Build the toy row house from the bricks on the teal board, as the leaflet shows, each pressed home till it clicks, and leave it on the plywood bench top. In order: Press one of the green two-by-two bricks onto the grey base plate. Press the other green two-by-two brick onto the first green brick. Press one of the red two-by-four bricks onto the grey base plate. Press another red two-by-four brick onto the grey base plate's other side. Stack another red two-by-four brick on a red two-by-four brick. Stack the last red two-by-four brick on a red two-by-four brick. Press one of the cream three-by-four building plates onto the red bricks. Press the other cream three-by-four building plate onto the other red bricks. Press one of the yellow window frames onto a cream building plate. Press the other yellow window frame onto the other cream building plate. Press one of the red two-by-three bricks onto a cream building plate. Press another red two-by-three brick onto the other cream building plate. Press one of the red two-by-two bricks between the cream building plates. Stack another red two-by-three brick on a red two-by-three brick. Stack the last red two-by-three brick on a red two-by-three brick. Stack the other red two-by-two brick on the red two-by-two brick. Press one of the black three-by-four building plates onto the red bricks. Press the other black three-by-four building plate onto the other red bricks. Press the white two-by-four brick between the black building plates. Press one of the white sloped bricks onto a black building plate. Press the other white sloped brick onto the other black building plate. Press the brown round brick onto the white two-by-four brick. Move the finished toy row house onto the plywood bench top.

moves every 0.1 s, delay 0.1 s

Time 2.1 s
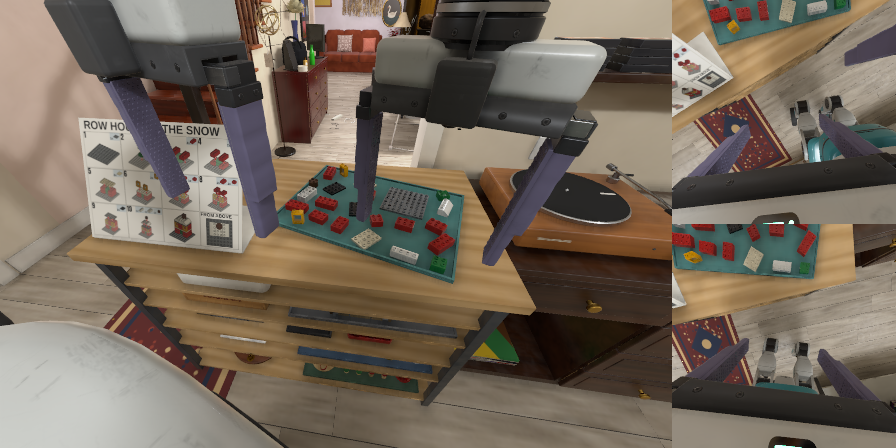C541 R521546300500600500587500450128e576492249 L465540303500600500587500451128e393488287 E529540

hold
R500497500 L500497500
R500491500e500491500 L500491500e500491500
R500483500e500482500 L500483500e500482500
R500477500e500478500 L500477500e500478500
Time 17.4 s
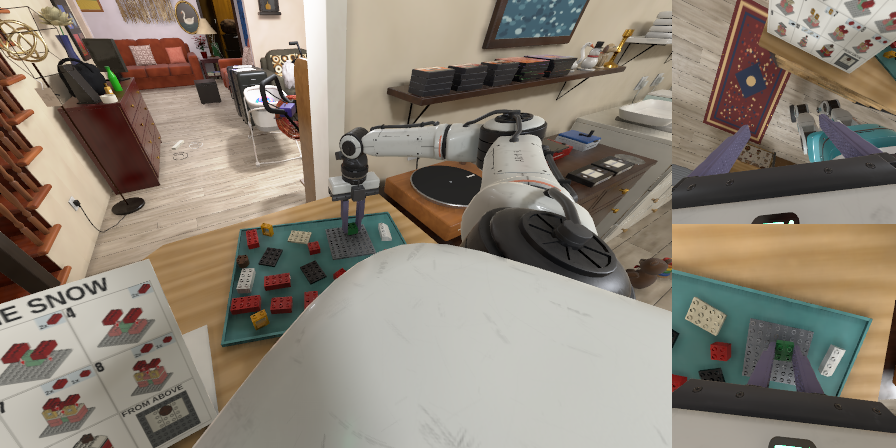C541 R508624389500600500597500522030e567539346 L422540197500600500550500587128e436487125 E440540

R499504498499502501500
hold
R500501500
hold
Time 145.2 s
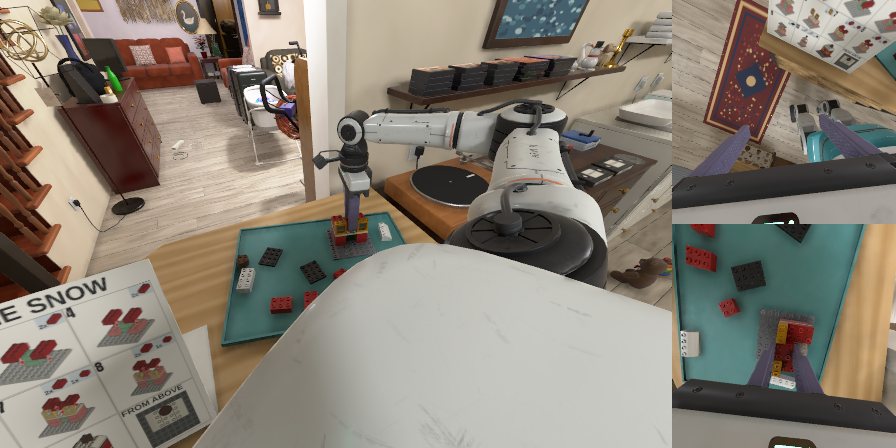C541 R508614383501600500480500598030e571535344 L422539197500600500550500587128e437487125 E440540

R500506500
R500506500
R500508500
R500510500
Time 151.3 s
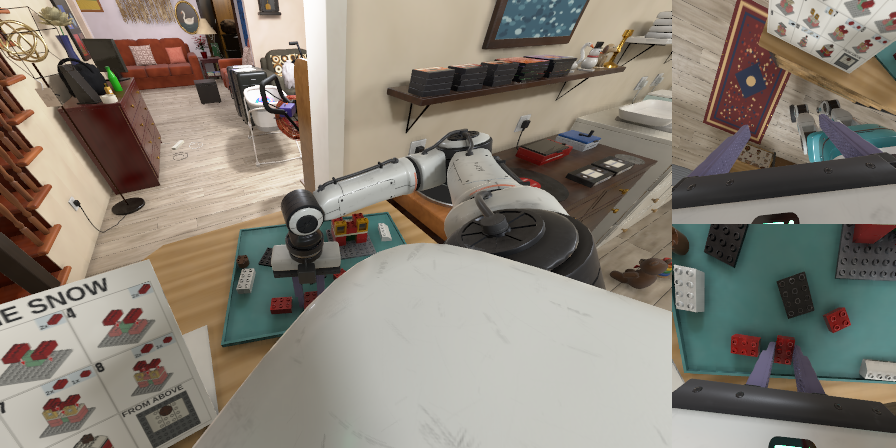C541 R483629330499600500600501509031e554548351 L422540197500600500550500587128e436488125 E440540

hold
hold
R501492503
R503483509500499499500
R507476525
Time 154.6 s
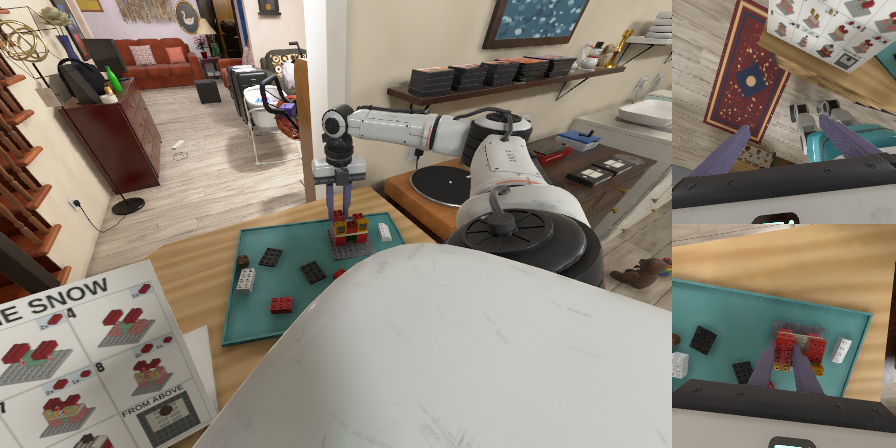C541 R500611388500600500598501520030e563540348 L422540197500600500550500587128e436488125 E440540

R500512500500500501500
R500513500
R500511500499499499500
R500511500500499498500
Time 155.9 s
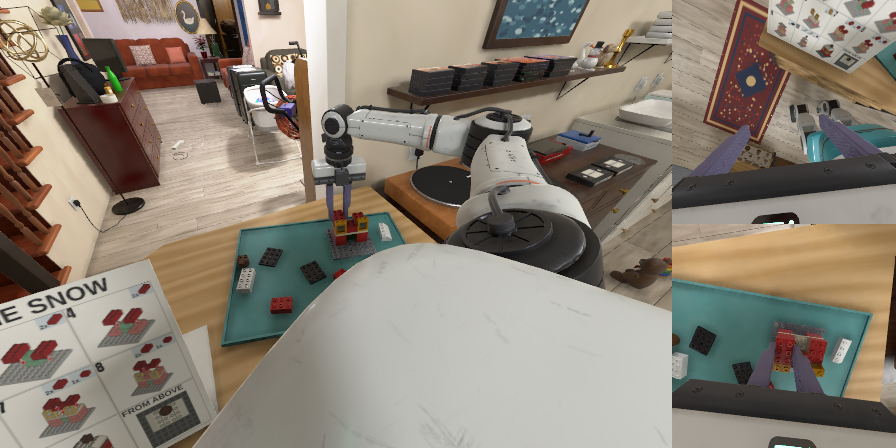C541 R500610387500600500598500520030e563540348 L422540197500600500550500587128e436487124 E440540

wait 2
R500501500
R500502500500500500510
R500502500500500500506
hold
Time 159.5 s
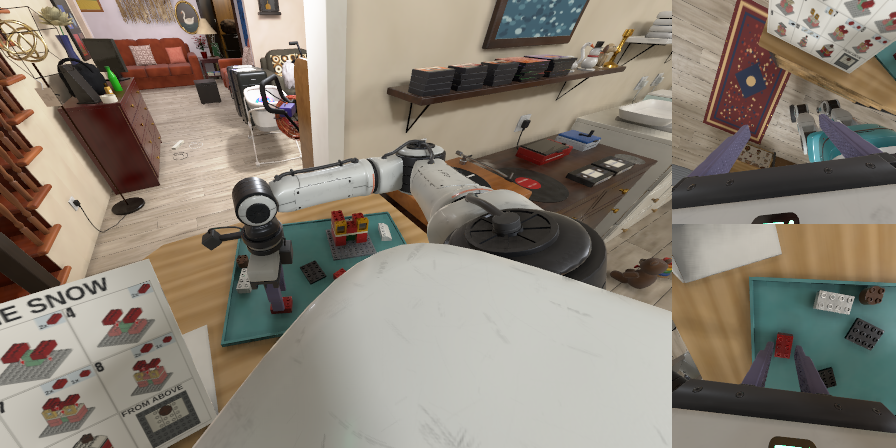C541 R466623328500600500492500600039e537554353 L422540197500600500550500587128e436487125 E440540

R501516500
R500513499
R500507500
R500503500
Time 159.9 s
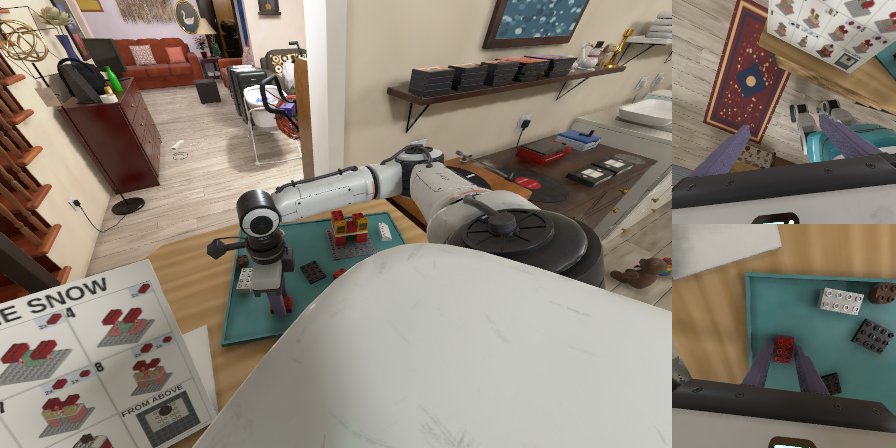C541 R466628328500600500492500600039e537556353 L422540197500600500550500587128e437487125 E440540

hold
R500500500
R500500500500500500481
hold
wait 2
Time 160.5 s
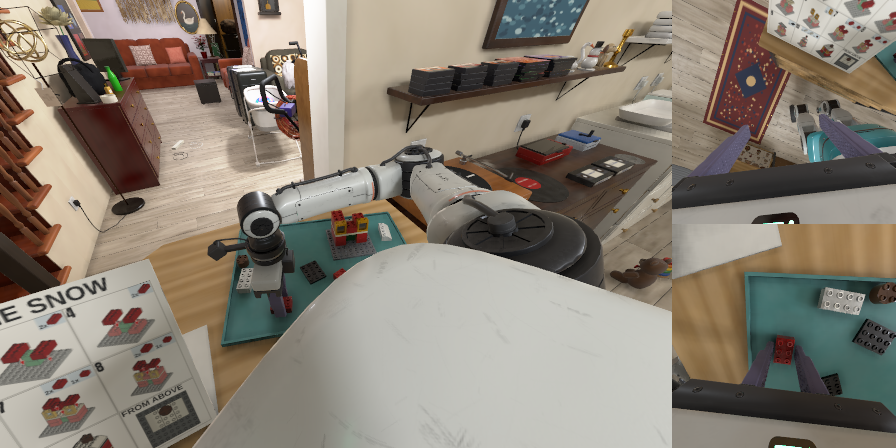C541 R466629328500600500492500600031e537556352 L422540197500600500550500587128e436487125 E440540

hold
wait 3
R502493502
R505485506500502500500
R514480518500509500500
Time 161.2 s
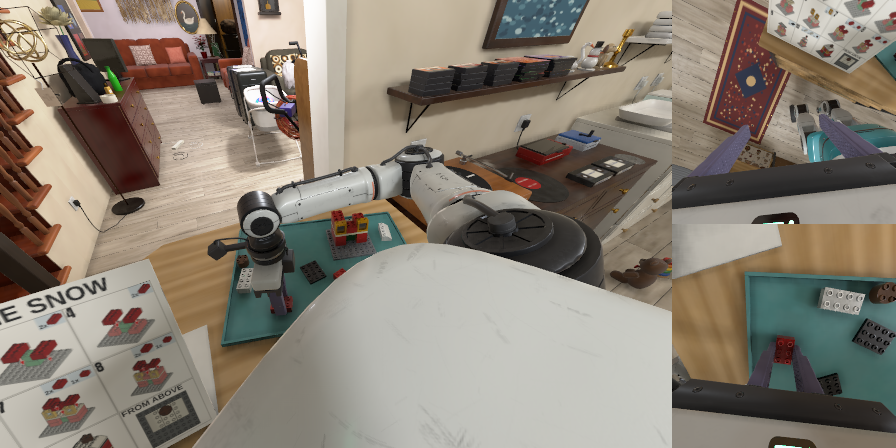C541 R466626329500600500493500600030e538554353 L422540197500600500550500587128e437487125 E440540

R523479531500516500500
R529477538499523500500
R532476541500527500500
R533476542500530499500
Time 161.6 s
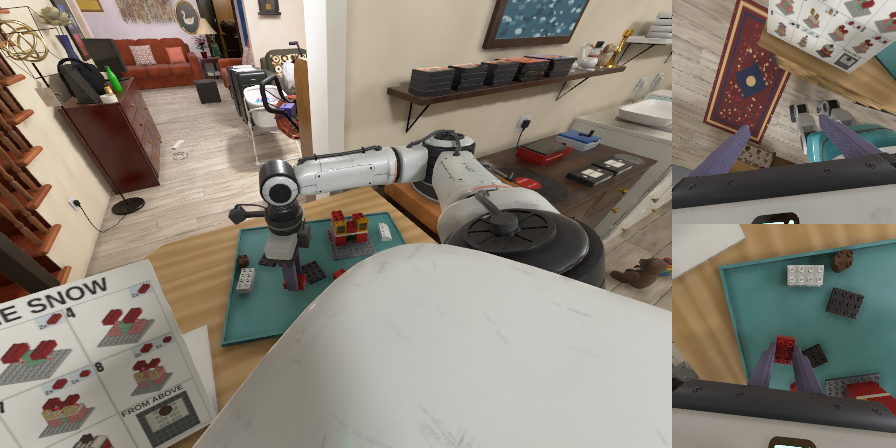C541 R477617343499600500521501598030e554545351 L422540197500600500550500587128e436487125 E440540

R533477542500533499500
R532477542500535499500
R532477542500535500500
R533482543500534500500
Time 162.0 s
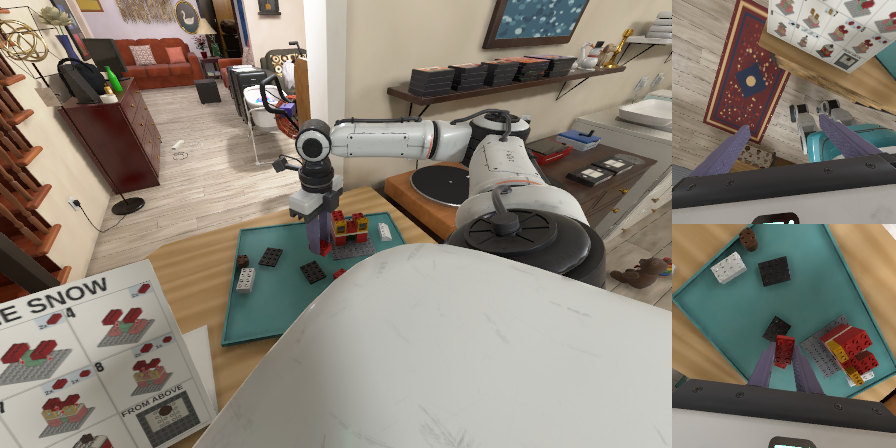C541 R493605363499600499571501571030e567537346 L422540197500600500550500587128e436487125 E440540

R534487544501532499500
R535494545501529499500
R534499545501525500500
R530504540501520500500
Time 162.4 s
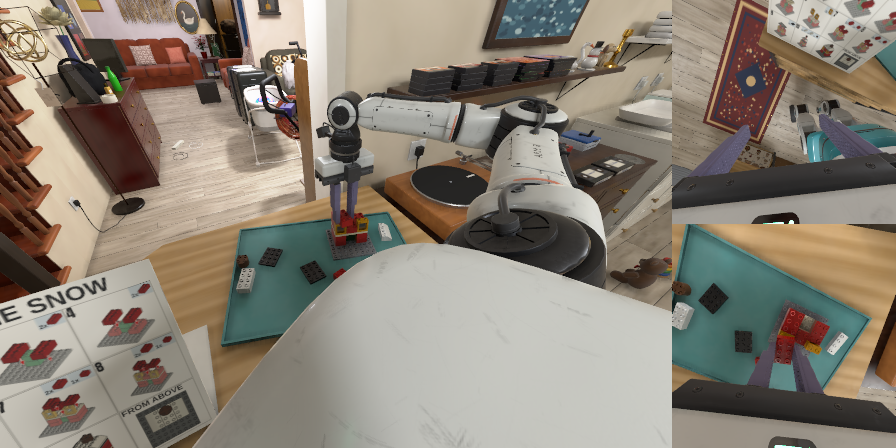C541 R509602383499600499594501533030e572533343 L422540197500600500550500587128e436487125 E440540

R524509531501514499500
R514514517501507499500
R504517506
R500512501
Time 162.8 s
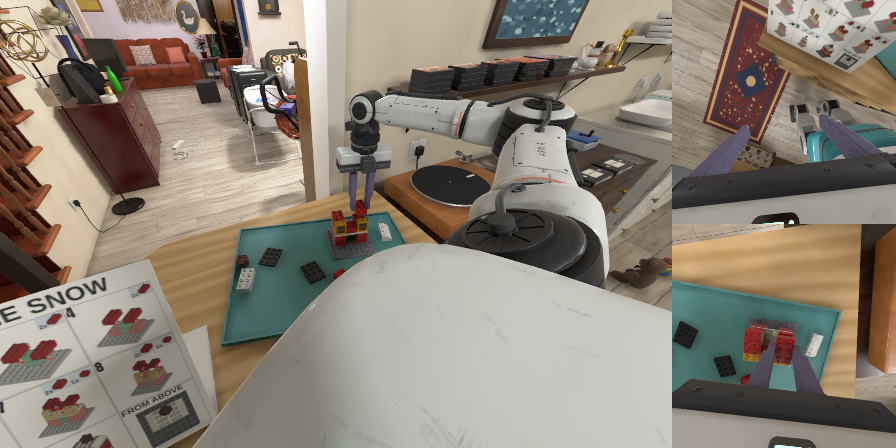C541 R515606391500600500598500520030e572533343 L422540197500600500550500587128e436487124 E440540

R500506499500500500500
R500503499
hold
hold
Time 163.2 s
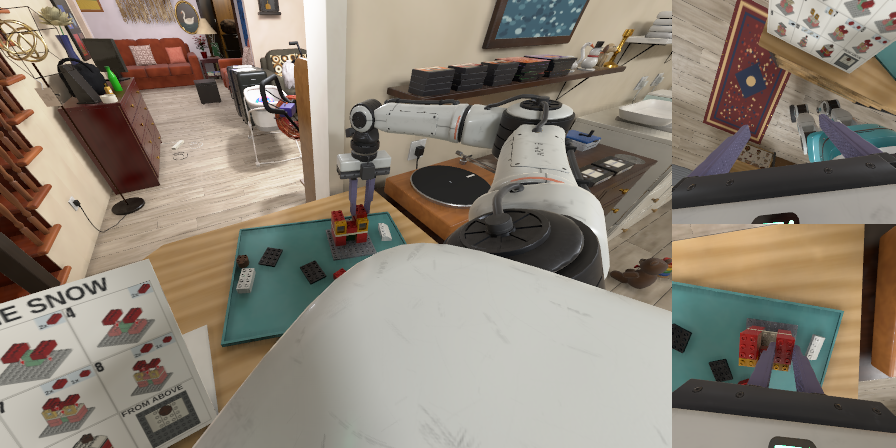C541 R515609392500600500598500520030e572534343 L422540197500600500550500587128e436487125 E440540

hold
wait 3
R500501498
R500501496
R500501497
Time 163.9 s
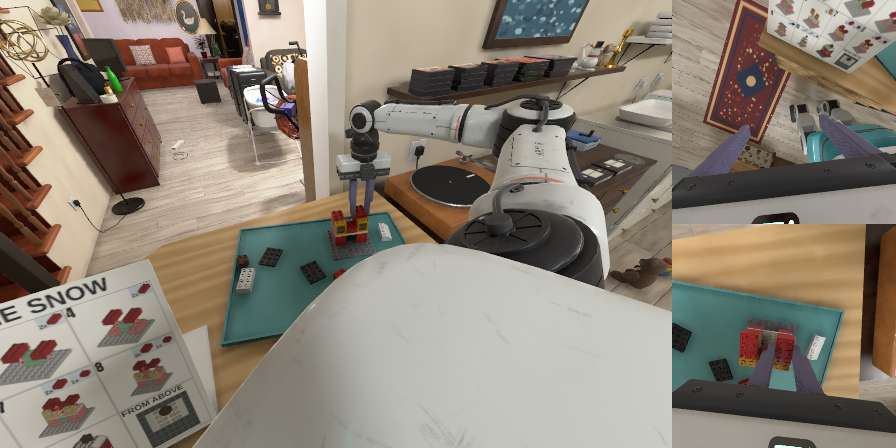C541 R515609391500600500598500520030e573533343 L422540197500600500550500587128e436487125 E440540

R500502499
R500503500499500500500
R500504500
R500506500
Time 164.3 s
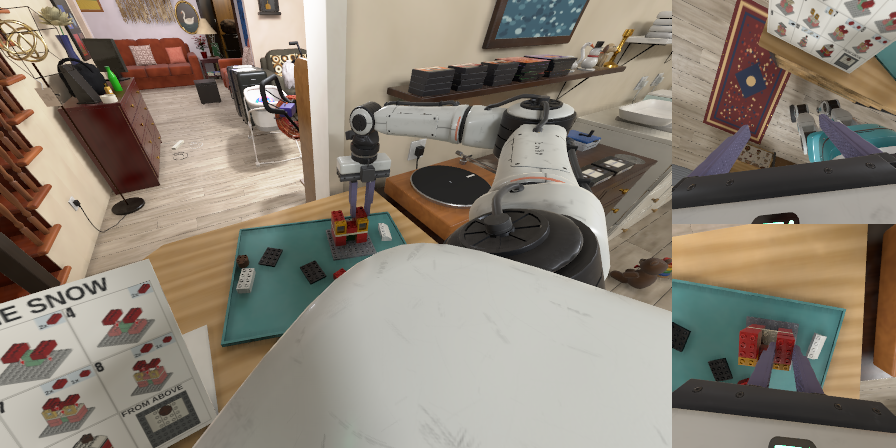C541 R515610390500600499598500520030e572533343 L422540197500600500550500587128e436487125 E440540

R500509500
R500511500
R500513500499499501500
R500511500500499500500
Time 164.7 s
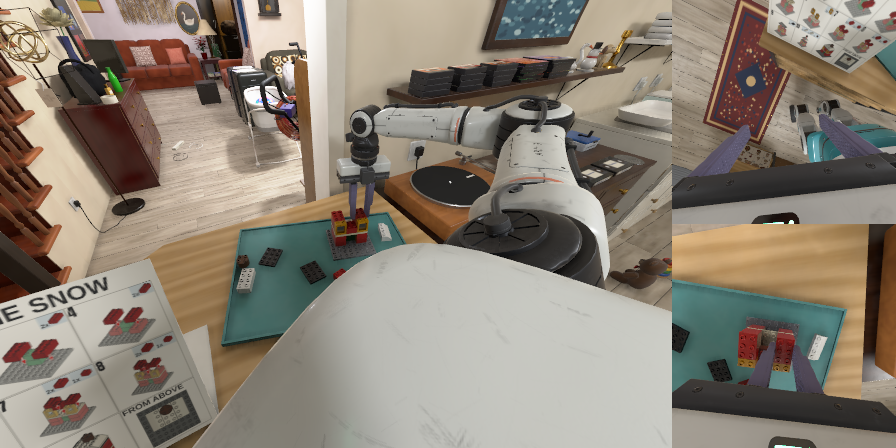C541 R515611391500600500598500520030e573533344 L422540197500600500550500587128e436488125 E440540

R500511500500500498500
R500511500500500499500
R500510500
R500505500499499500500
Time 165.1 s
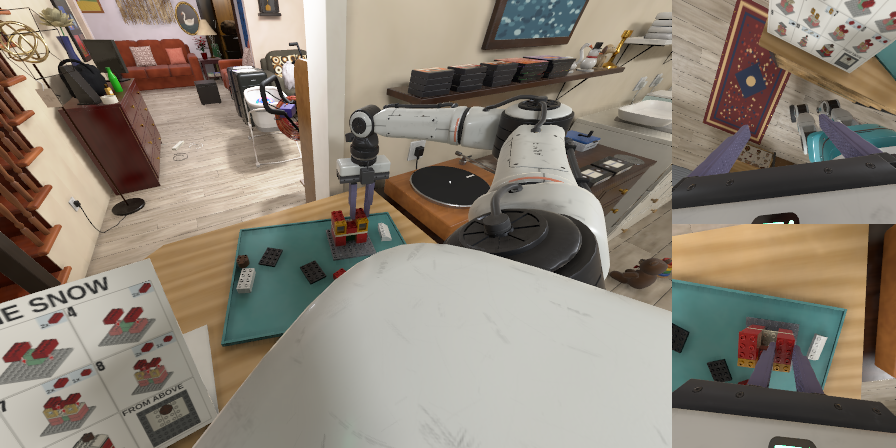C541 R515611391500600500598500520030e572534344 L422540197500600500550500587128e436488125 E440540

R500501500
R500498500
R500496499e501503501
hold
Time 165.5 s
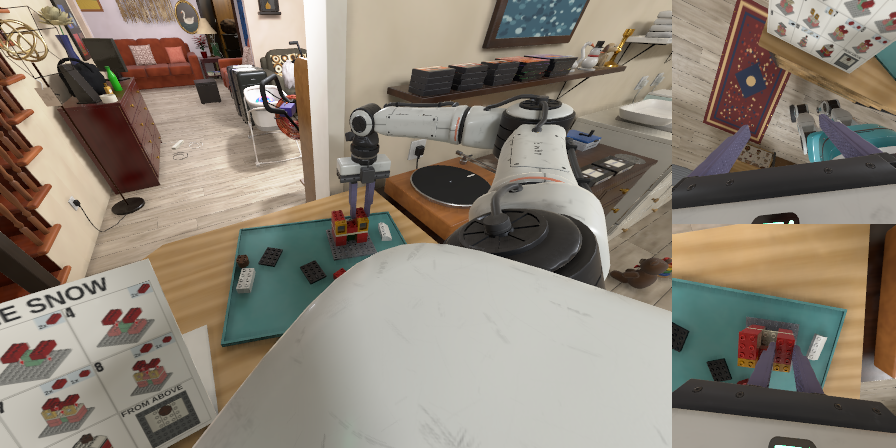C541 R515610390500600499598500520030e573534343 L422539197500600500550500587128e437487125 E440540

R499497500
hold
hold
hold
R500502500
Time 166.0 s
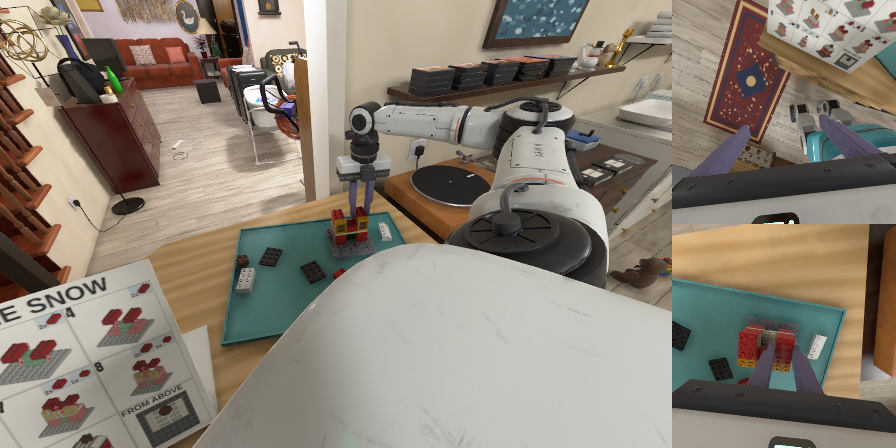C541 R515610390500600499598500520030e573534343 L422539197500600500550500587128e437487125 E440540

R500504500500500500510
R500503500500500500506
hold
hold
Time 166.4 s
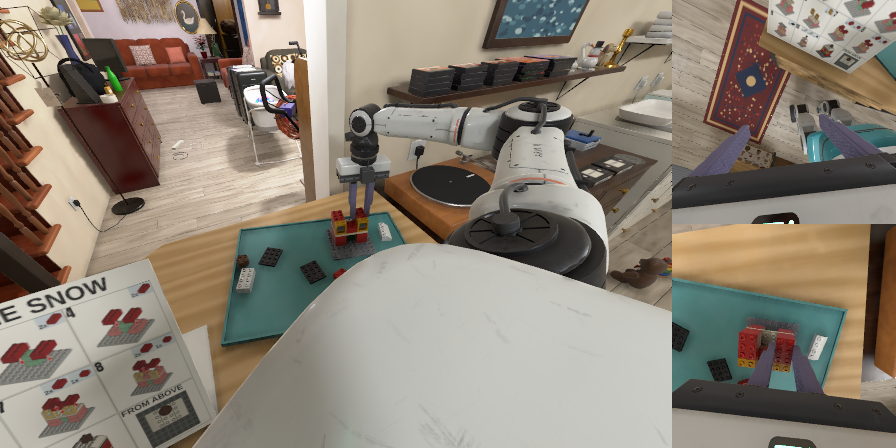C541 R515611390500600499598500520036e572534343 L422539197500600500550500587128e437487125 E440540

hold
hold
R500499500
R500491500
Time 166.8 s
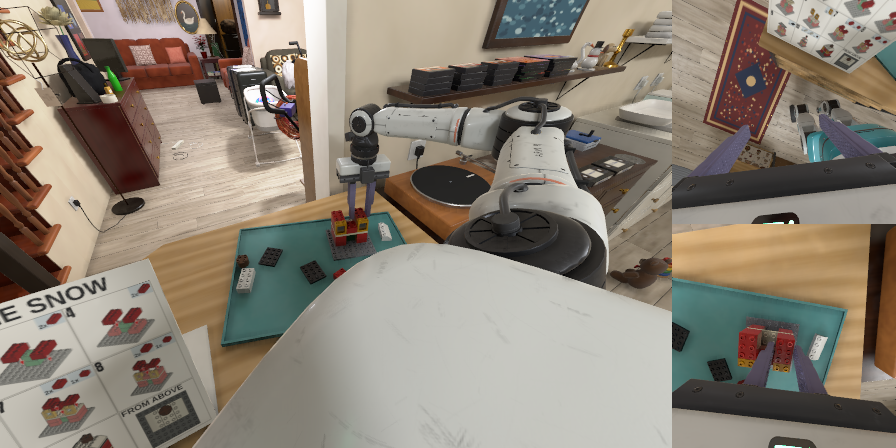C541 R515611390500600499598500520036e572534343 L422539197500600500550500587128e437487125 E440540

R500482499
R498476492500499500500
R494477482500497500504
R489493466500492500500
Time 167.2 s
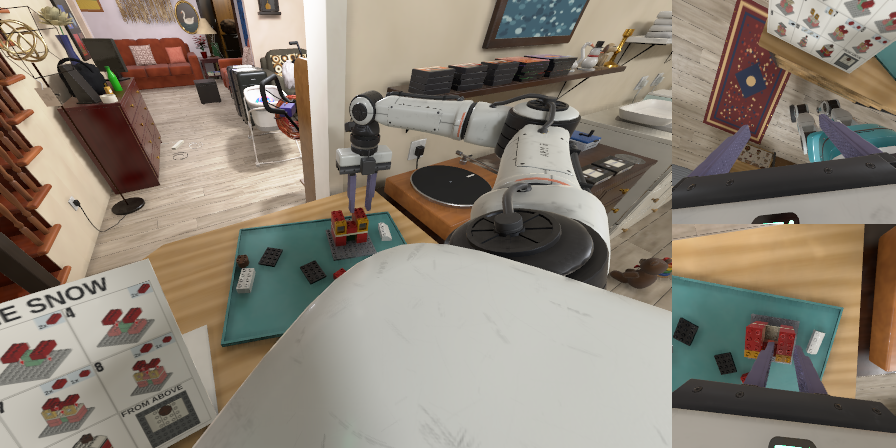C541 R513601385500600500597500524036e574533342 L422539197500600500550500587128e436487125 E440540

R485511452500487500500
R483522446500482500500
R483527446499480500500
R483530449499480500500
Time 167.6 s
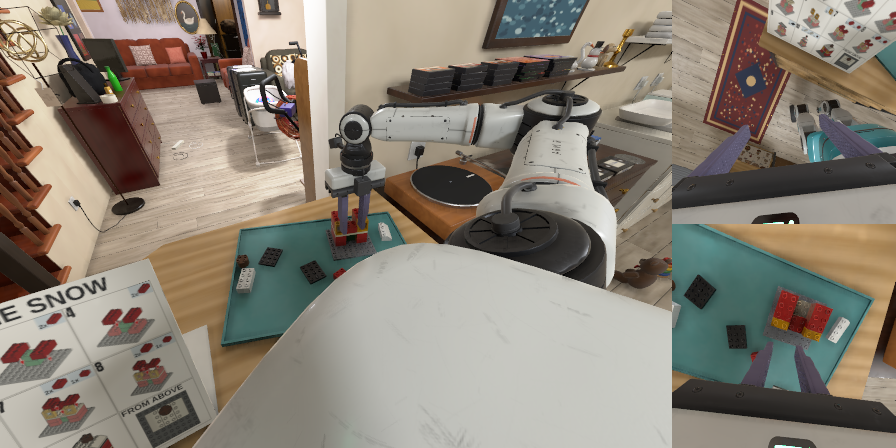C541 R507609365500600501589499546040e577531340 L422539197500600500550500587128e436487125 E440540

R485530454499481500500
R489523466499486500500
R493515479499491501500
R497510490
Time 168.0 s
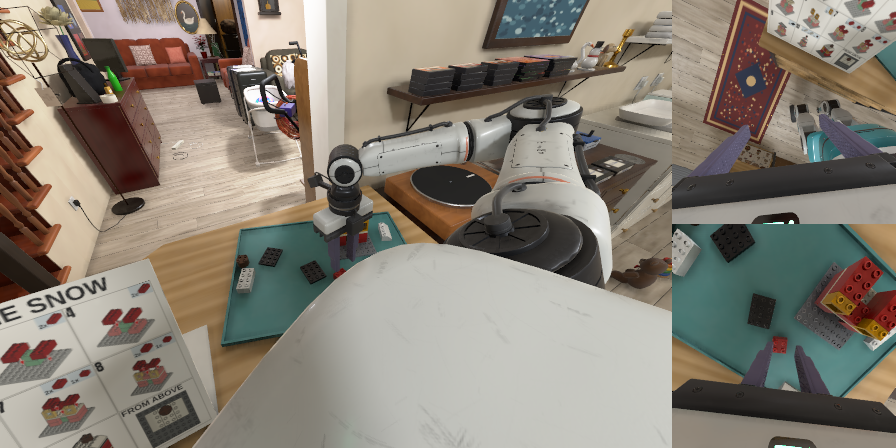C541 R502619349500600500577500564040e574533342 L422539197500600500550500587128e437487125 E440540

R499507497500499500500
R500504500
hold
hold
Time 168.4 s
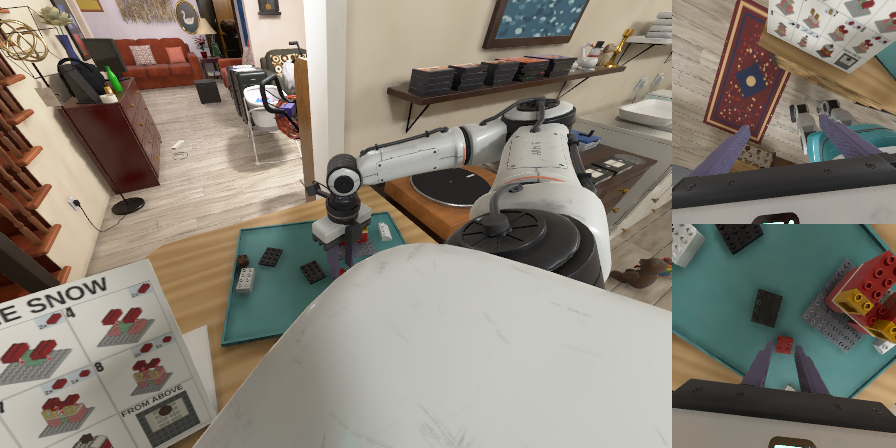C541 R502622349500600500576500565040e573533343 L422539197500600500550500587128e437487125 E440540

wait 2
R500503501
R500507501500499501500
R500512500
R501516500500500500500
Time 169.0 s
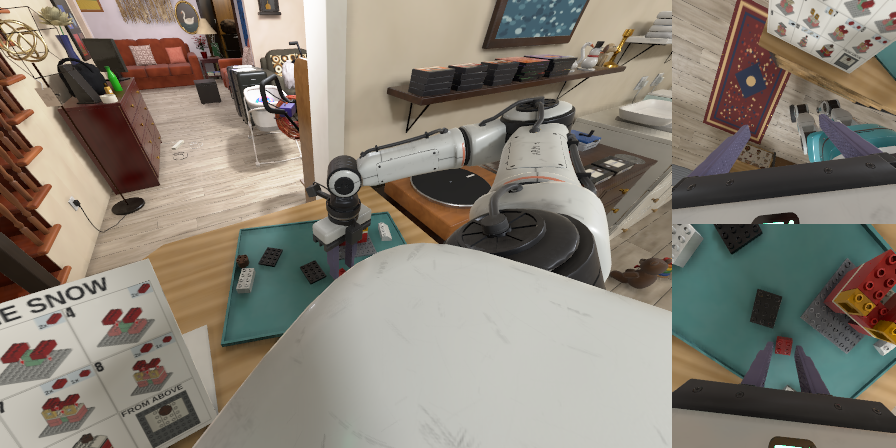C541 R501624349500600500576500565040e573534343 L422539197500600500550500587128e437487125 E440540

R500513499
R500507500
hold
hold
